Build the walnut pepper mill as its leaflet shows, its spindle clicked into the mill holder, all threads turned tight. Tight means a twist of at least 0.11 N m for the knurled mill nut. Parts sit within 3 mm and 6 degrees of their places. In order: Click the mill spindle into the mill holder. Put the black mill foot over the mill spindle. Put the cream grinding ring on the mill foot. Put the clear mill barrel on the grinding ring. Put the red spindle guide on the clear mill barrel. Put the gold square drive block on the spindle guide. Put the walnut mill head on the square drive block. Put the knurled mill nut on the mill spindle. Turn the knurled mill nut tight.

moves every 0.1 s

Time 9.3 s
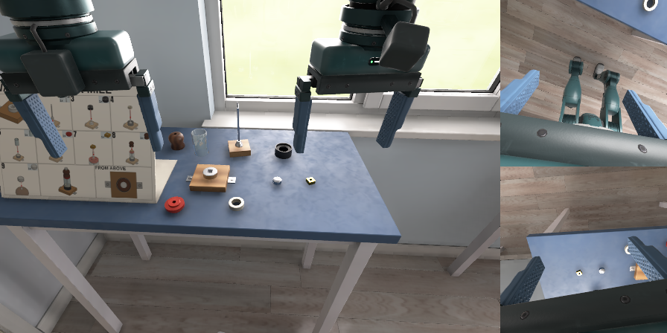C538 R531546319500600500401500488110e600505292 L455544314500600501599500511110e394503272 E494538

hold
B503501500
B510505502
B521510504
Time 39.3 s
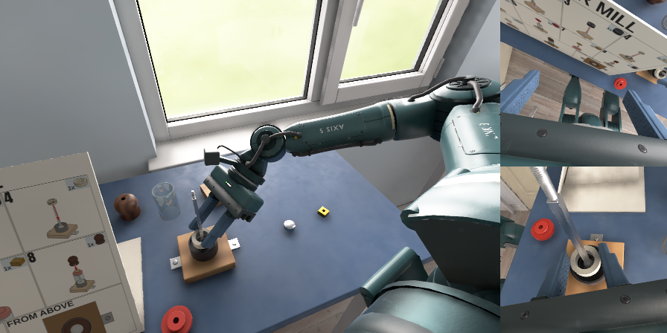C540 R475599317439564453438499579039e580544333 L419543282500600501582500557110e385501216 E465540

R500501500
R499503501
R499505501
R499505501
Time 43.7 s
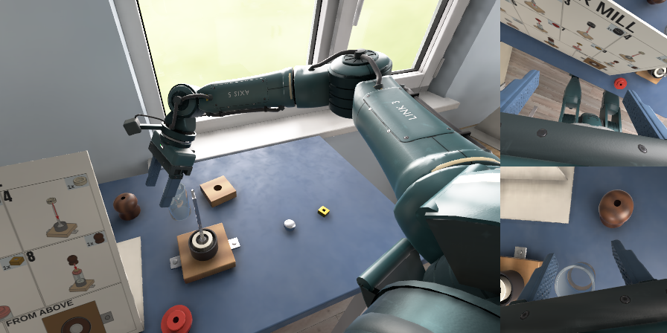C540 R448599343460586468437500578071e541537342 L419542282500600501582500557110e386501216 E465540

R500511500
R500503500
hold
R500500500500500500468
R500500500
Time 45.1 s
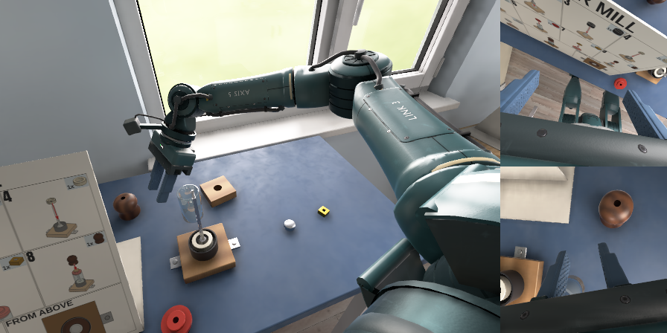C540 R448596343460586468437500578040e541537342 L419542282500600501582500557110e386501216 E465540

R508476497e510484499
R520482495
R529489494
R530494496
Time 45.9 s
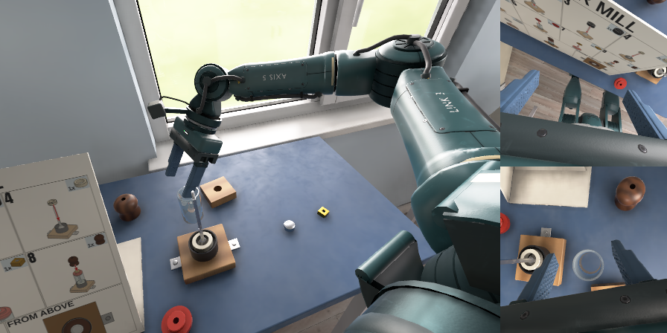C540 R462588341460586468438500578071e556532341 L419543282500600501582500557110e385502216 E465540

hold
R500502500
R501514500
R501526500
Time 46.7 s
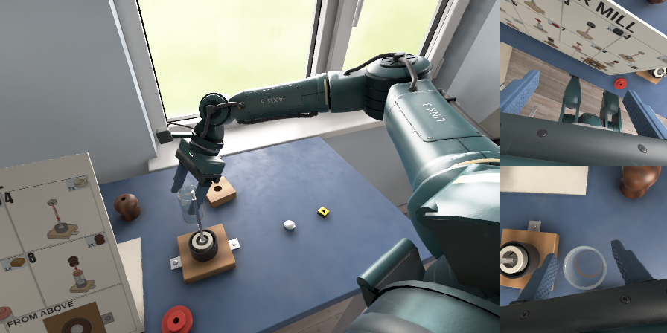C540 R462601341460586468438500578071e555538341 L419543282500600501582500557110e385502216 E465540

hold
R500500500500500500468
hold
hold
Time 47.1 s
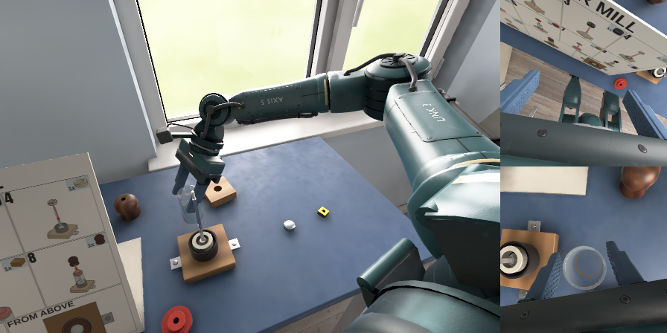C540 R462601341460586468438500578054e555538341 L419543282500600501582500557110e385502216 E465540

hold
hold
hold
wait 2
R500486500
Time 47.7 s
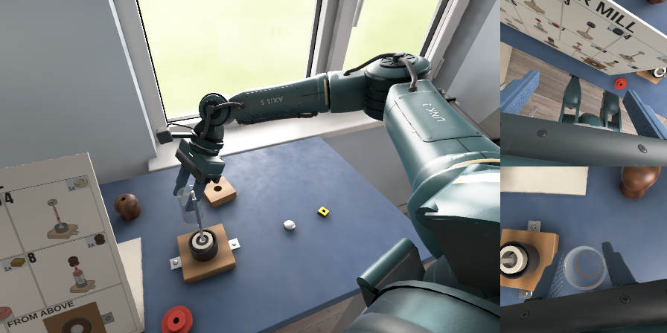C540 R462601341460586468438500578048e555538341 L419543282500600501582500557110e385502216 E465540

R500472500
R500458499e502480498
R500451497
R501448495500501499500
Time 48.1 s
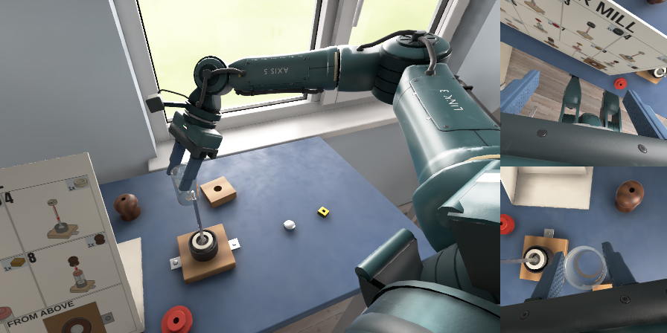C540 R463582340460586468438500578048e557531341 L419543282500600501582500557110e385502216 E465540

R503448492
R504448488
R505450484e505480494
R507453479e509478492
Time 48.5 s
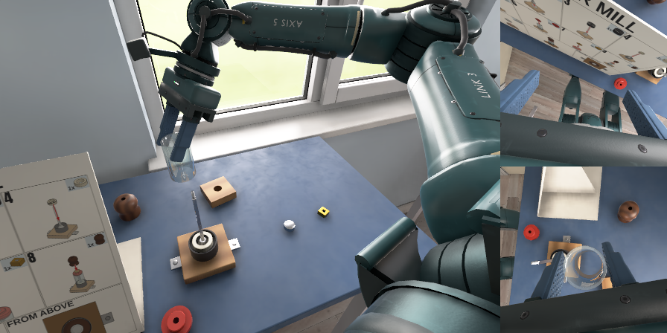C540 R465560334460586468438500579048e559522338 L419543282500600501582500557110e385501216 E465540

R510457473
R515467466
R517479463
R515496469
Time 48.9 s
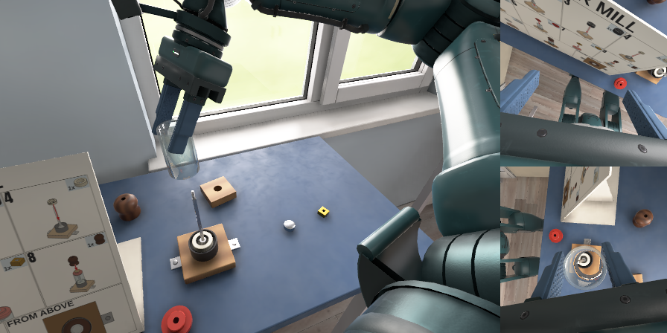C540 R471549320460586468438500579048e565516335 L419543282500600501582500557110e385501216 E465540

R510508479
R505509490
R502504497
hold
hold
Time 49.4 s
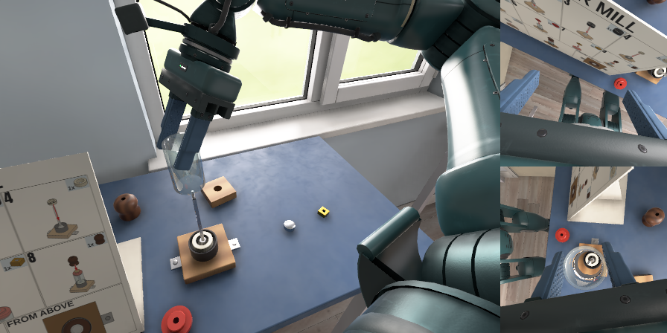C540 R473551316460586468438501578048e568517334 L419543282500600501582500557110e386501216 E465540

R501510499
R502521498
R502531498e505509501
R501536499e504511502
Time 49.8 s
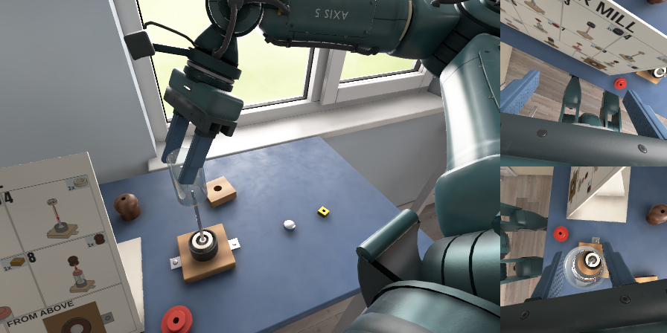C540 R474559315460586468438501578048e570520335 L419543282500600501582500557110e385501216 E465540

R500538500e502512503
R500538500e501512503
R501539499e500513503
R501537499500500501500e501514503
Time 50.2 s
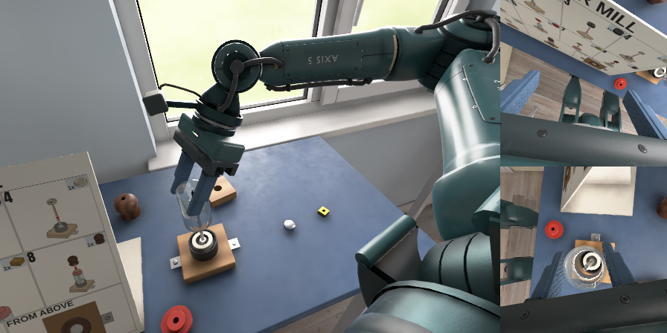C540 R473576315460586468438501578048e570525336 L419543282500600501582500557110e386501216 E465540

R500531500e499512503
R500524500e498508502
R500513500
hold
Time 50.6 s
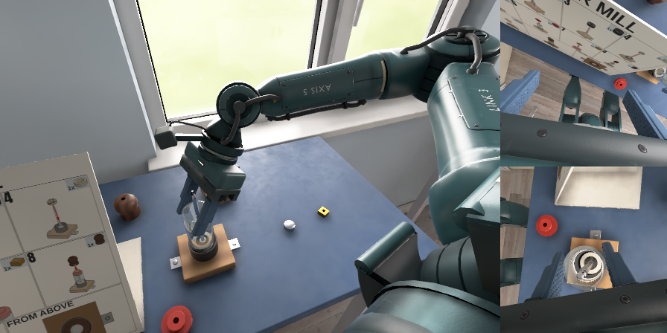C540 R473586315460586468438500579048e570529337 L419543282500600501582500557110e386501216 E465540

hold
hold
R500500500
R500502501
R500505501
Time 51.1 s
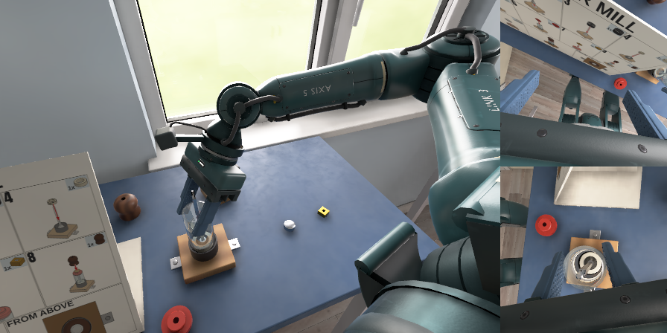C540 R473587315460586468438500579048e570529337 L419543282500600501582500557110e386501216 E465540

R500506501
R500505501
R499505501500504500500
R499505501500509500500
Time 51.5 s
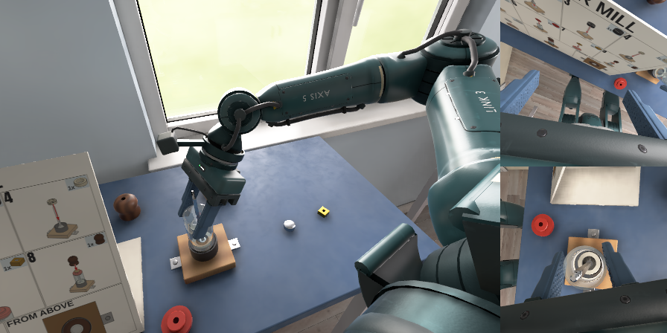C540 R473589315458586470441500581048e569530337 L419543282500600501582500557110e386501216 E465540

R499505501500511500500
R499504501500511500500
R499503502500511500500
R500503502500512500500
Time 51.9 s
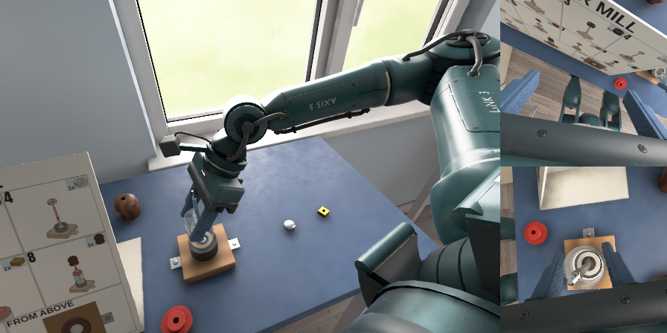C540 R473591316454586477456500590048e571530337 L419543282500600501582500557110e386501216 E465540

R500504501500512500500
R499504501500511500500
R500504501500510500500
R500505501500508500500
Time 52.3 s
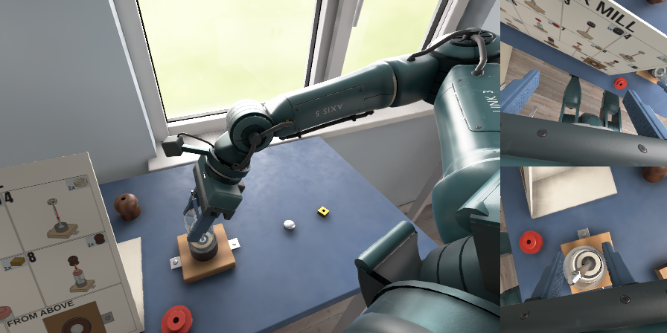C540 R473592317451586485471500596048e572529336 L419543282500600501582500557110e385501216 E465540

R500500500500498500500
hold
R499500500
hold
hold
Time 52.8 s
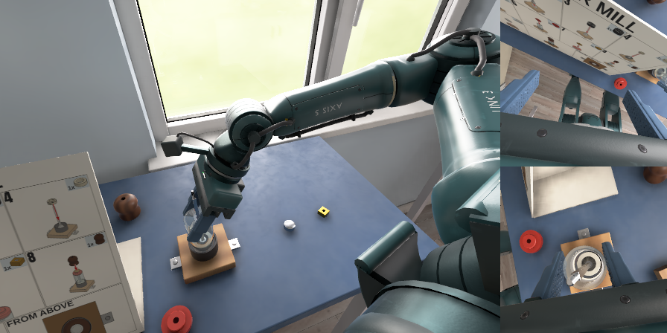C540 R473592317451586483468500595048e572529336 L419543282500600501582500557110e385501216 E465540

R500500500500499500520
hold
R500500500500500500500
hold
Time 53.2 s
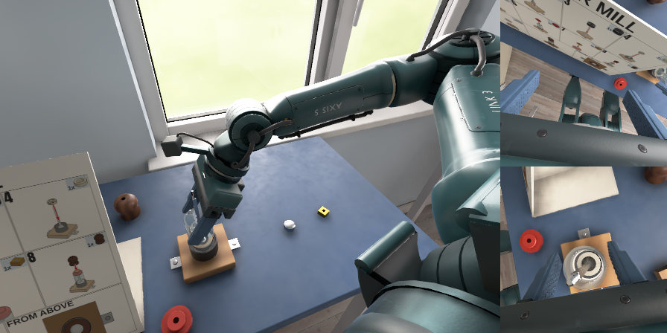C540 R473592317452586483467500594066e572529336 L419543282500600501582500557110e386501216 E465540

hold
hold
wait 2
R500488500 L509511500500498500460
R501476501 L519522501500495500460
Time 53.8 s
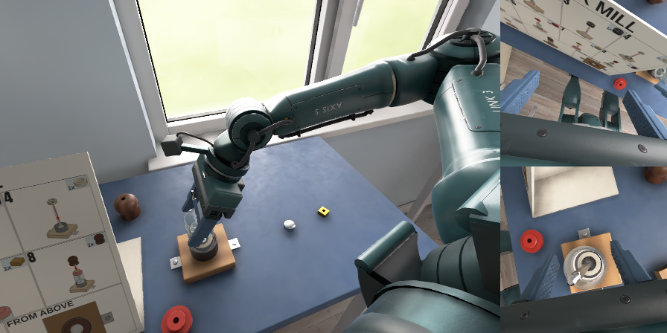C540 R473590317452586483467500594068e572529336 L420544282500600501582499558110e386502217 E465540

R508473503 L527532501500493500460
R517479506500500499500 L531537501500491500468
R531491511501498497500 L533540501500489500500e507500520
R544503515502496495474 L534540501500488500500e509499522
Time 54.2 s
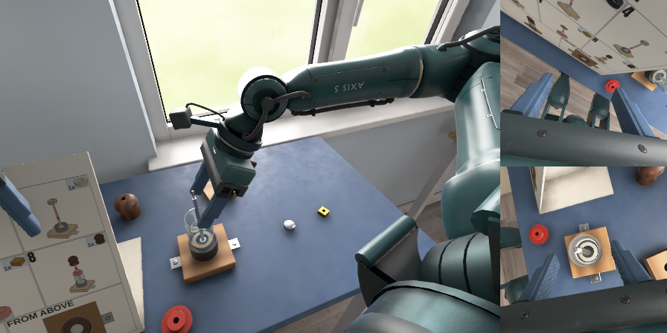C540 R480581319453587483466500594068e580529332 L433560283500600500573500568074e387503224 E465540

R551511517503494492500 L534539502500487500500e511501526
R552515518504492490500 L534539502500487499500e513503529
R551518519505490488500 L533540501500487499500e515504530
R551520519506489487500 L533540501500487500500e518505532
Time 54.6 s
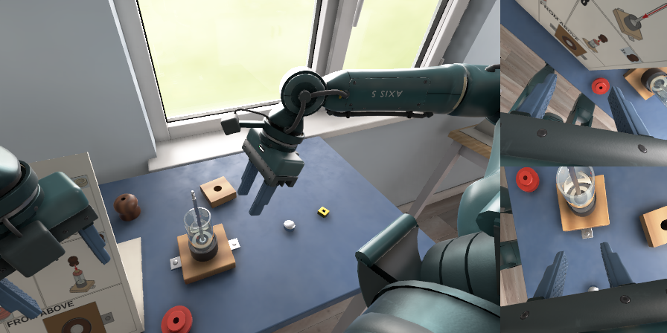C540 R501587326466593483456500590042e594534324 L447577284500600500559500581069e393503236 E465540

R551521520507489487500 L534540501500488500500e521507534
R550521521507489488500 L533539501500488500500e523509534
R551521521508489488500 L533539501500489499500e525511534
R550521521508490488500 L531537502501490499500
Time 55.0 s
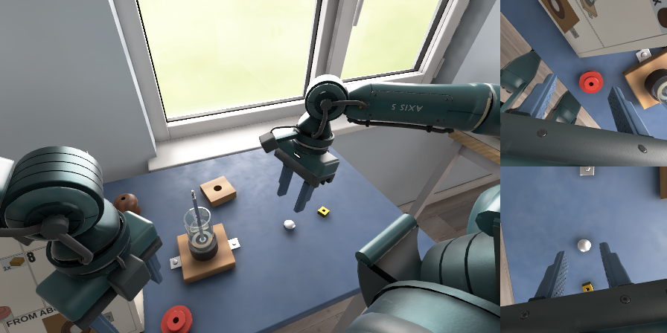C540 R522595335484598489442500581042e602540316 L462594284500600499544501590069e403507251 E465540

R549522521508491489500 L526531502501492500500
R546523520507492490500 L520523501500495500500
R538520517506493493500 L511512500
R526515512504495495500 L503503500
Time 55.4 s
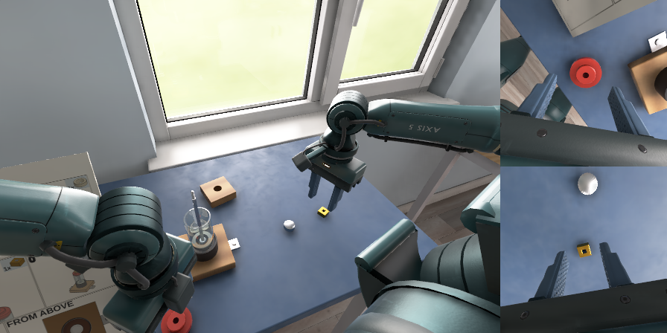C540 R541605343498600498432500574042e608544308 L470604285500600499537501593069e411512259 E465540

R514508506
hold
hold
hold
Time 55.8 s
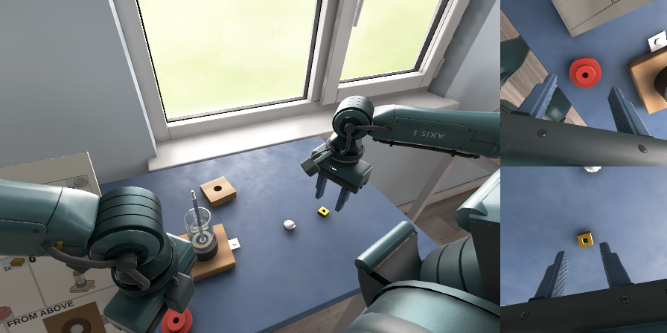C540 R545607344500600500431500572042e609545307 L470604285500600500537500593069e411512259 E465540

L498512501
L497522502
L498525502
L499521502
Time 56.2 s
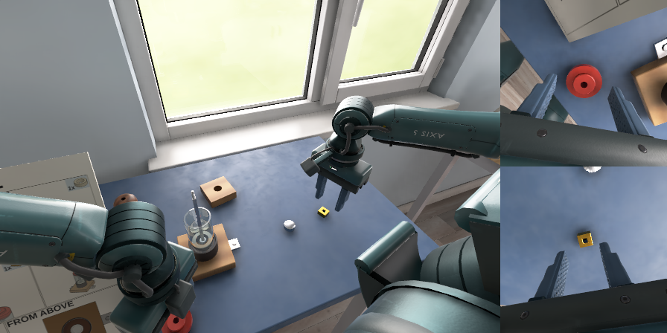C540 R545607344500600500431500572042e609545307 L470611286500600499537500593069e411516262 E465540

L500513500501500500500
L500505500
hold
L500500500500500500468
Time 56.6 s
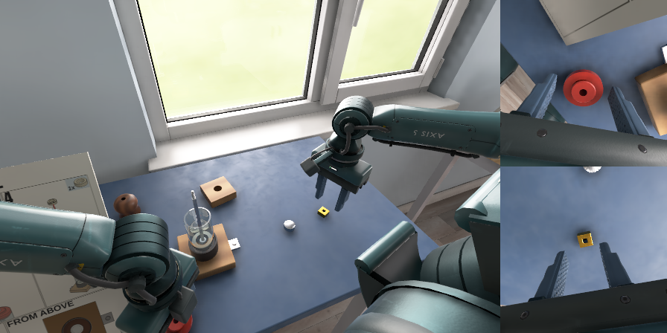C540 R545607345500600500431500572042e609545307 L470615286500600500537500593069e412518263 E465540

hold
hold
hold
hold
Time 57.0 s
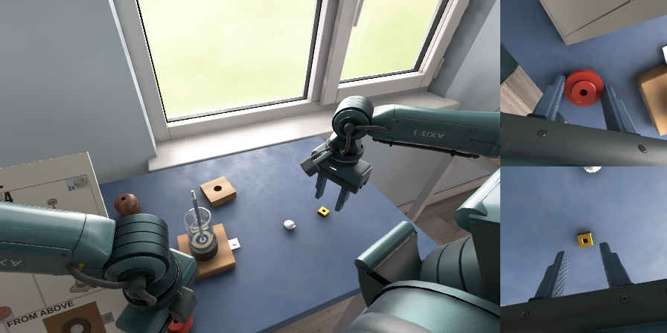C540 R545607344500600500431500572042e609545307 L470615286500600500537500593048e412518263 E465540

hold
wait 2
L500487501500499500500
L500473502500498500500
L498460505500496500500e495477486
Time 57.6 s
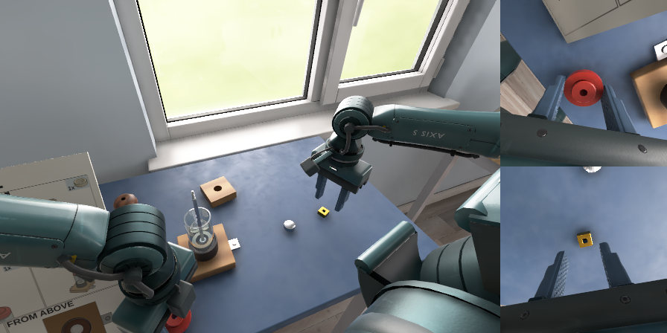C540 R545607344500600500431500572042e609545307 L470609286500600500535500594047e411515261 E465540

L495454509500492500500e493475483
L494451515500489500500e495478484
L494453519499488500500e497482487
L494454523499487500500e501484490
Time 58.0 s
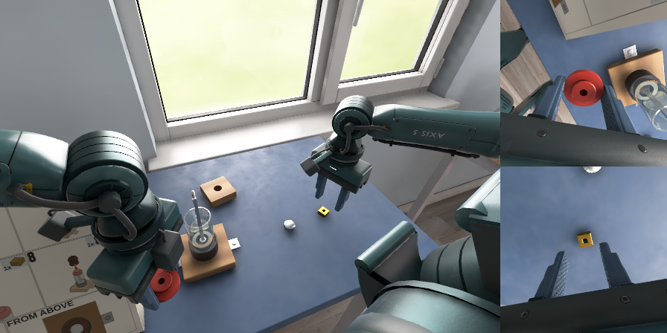C540 R545607345500600500431500572042e609545307 L467589292500600500522500598047e409505254 E465540

L495455525500487500500
L497458528500487500500
L499460532500488501500
L504466536500490501500
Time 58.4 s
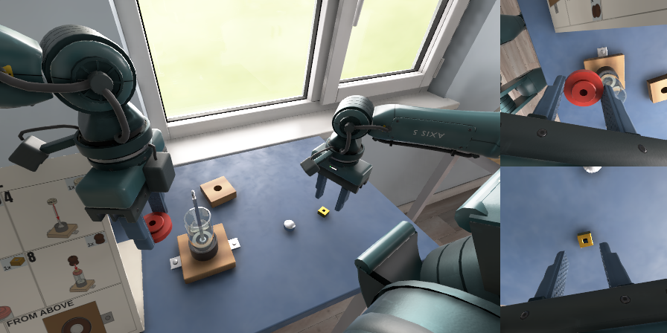C540 R545607345500600500431500572042e609545307 L466570304500600500503500600047e412500253 E465540

L509473538501492500500
L512488532
L512500522
L507504512
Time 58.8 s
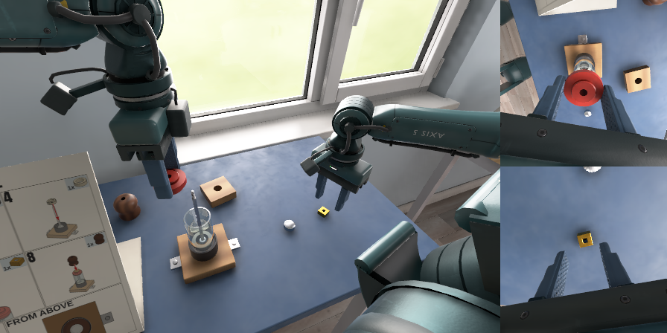C540 R545607344500600500431500572042e609545307 L470564317500600500496500600047e422502260 E465540

L502502504
hold
hold
L507503500
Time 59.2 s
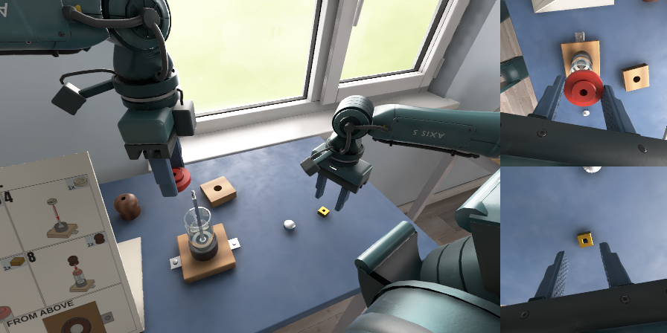C540 R545607345500600500431500572042e609545307 L471564318500600500496500600047e422502260 E465540

L514506501
L515509501
L511511500e509501505
L505513499
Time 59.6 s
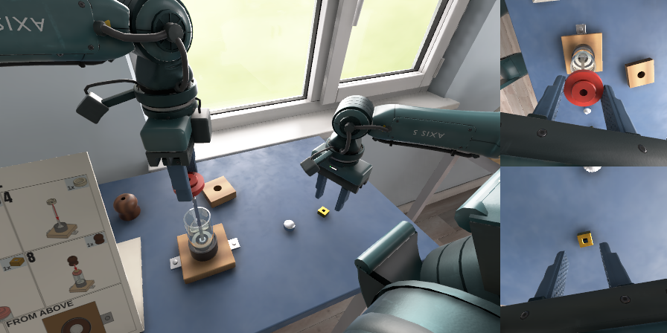C540 R545607344500600500431500572042e609545307 L476568318500600500496500600047e426503262 E465540

L502512500
L500508500
hold
hold
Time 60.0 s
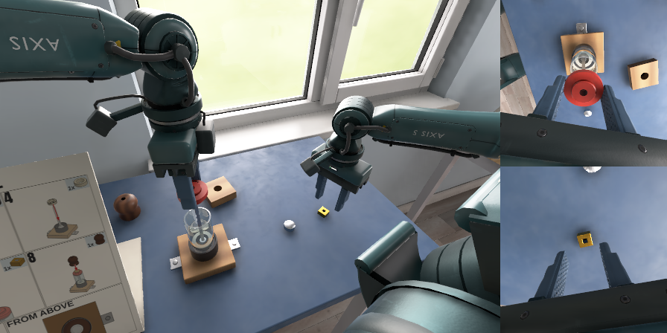C540 R545607344500600500431500572042e609545307 L476571318500600500496500600047e426504263 E465540

hold
L500501500
L500503500
L500506500
L500506500
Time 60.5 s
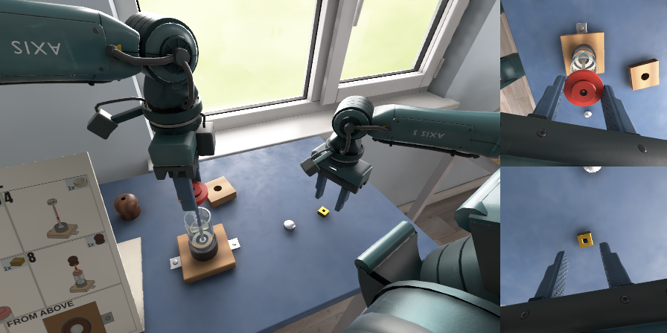C540 R545607344500600500431500572042e609545307 L476573318500600500496500600047e426505263 E465540

L500506500
L500506500
L500506500
L500506500
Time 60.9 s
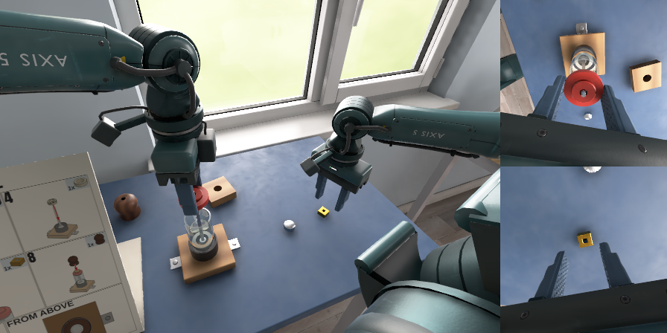C540 R545607344500600500431500572042e609545307 L476575318500600500496500600047e426506264 E465540

L500506500
L500505500
L500505499
L500506499
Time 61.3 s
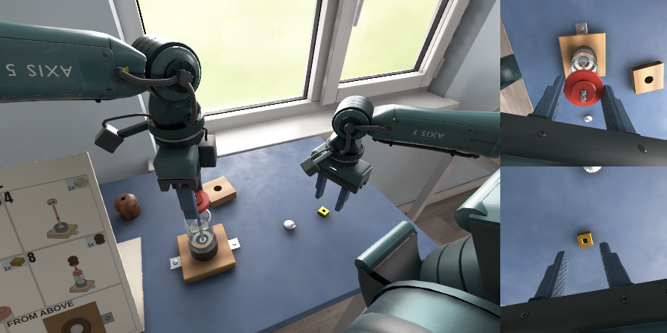C540 R545607344500600500431500572042e609545307 L476578318500600500496500600047e426507264 E465540

L500506500
L500506500
L500506500
L500506500
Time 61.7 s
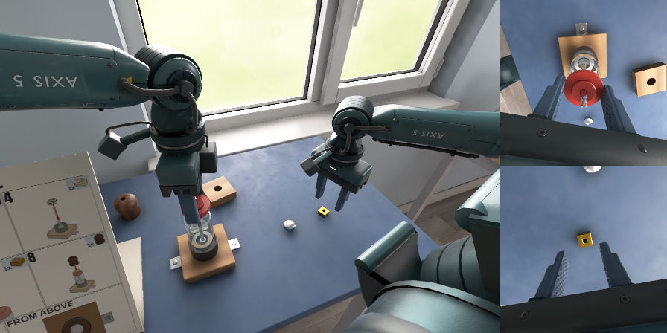C540 R545607344500600500431500572042e609545307 L476580318500600500496500600047e426508265 E465540

L500505500
L500505500
L500506500
L500506500
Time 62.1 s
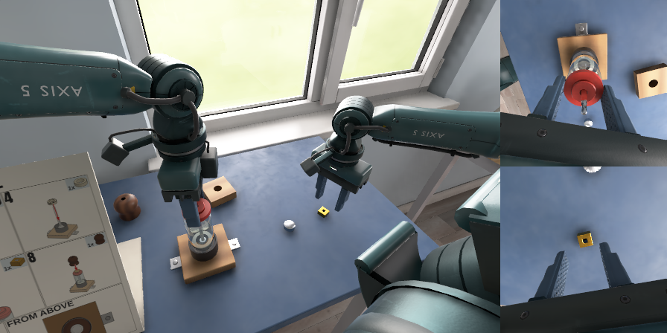C540 R545607344500600500431500572042e609545307 L476583318500600500496500600047e426509266 E465540

L500505500500497500500
L500505500500493500500
L500504500500490500500
L500504500500488500500
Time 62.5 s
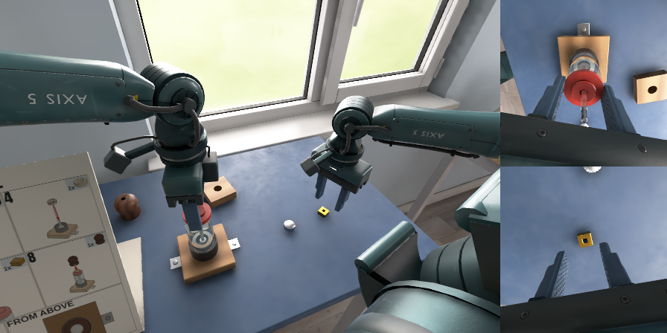C540 R545607344500600500431500572042e609545307 L476585318500600500487500599047e426510266 E465540

L500504500500488500500
L500505500500488500500
L500507500500489500500
L500507500500489501500
